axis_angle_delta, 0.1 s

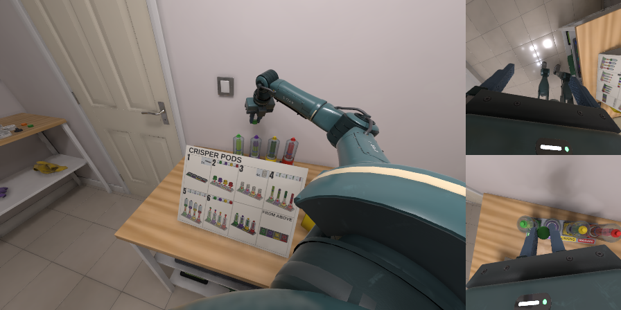R 539 -579 282, 41 -26 -88, -52 -85 1, 24. L 472 236 385, 0 0 -100, 0 -100 0, 110. Base. Head -41 36. Camera 95 -57 571, 61 -53 -58, -66 -75 0

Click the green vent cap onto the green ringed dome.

right position: 3.4 3.8 -1.1; rotation: 0.00 0.00 1.00 14.5; gripper: 1.4
left position: 0.0 0.0 0.0
head: -0.1 0.0
